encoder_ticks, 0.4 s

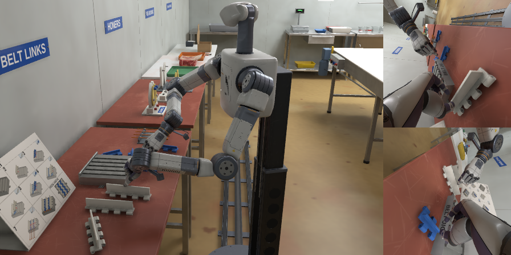R joints 51 41 -92 116 4 -56 25, 482 -79 68, 49 -25 -83, 46 89 0, 9, tips 15 29 125, 15 64 125, 6 44 75, -10 40 66, -22 39 59. L joints 24 14 -8 80 -118 83 63, 591 142 68, 54 -23 -81, 38 92 0, 10, tips 15 -29 125, 15 -64 125, 6 -44 75, -10 -40 66, -21 -39 60. Torso joints 879. Base. Camera 610 1558 848, -19 -91 -36, -98 20 0
2630,2515,998,3373,2096,1411,2330,9,15,29,125,15,64,125,6,44,75,-10,40,66,-22,39,59,2317,2205,1956,2963,709,2988,2763,10,15,-29,125,15,-64,125,6,-44,75,-10,-40,66,-21,-39,60,879,0,0,2048

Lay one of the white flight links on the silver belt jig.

2630,2515,998,3374,2096,1411,2330,10,15,29,125,15,65,125,6,43,75,-10,40,65,-21,39,60,2305,2201,1950,2917,713,2954,2716,10,15,-29,125,15,-65,126,6,-44,75,-10,-40,66,-21,-39,59,879,0,0,2048
